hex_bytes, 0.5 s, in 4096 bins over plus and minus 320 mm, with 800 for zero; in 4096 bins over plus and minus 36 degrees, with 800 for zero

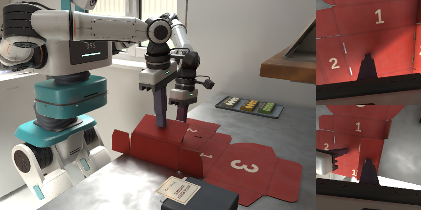R 18 289 746, 8 99 12, -49 15 -86, 0. L 83 389 859, -7 99 -12, -49 -14 -86, 0. Base. Camera 404, 1 30 95, 100 -3 0

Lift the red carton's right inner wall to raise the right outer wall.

8027348EEA597FF809FFF800800800800800800FFF800800800
